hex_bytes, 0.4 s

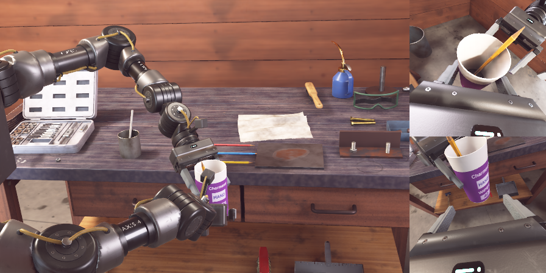R -35 710 1139, 12 50 86, 99 -1 -13, 110. L -24 689 1225, 42 57 -71, -86 0 -51, 76. Camera 1609, -2 41 91, 100 6 0

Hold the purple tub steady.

8208008DF8008008002548018008018008008005D9
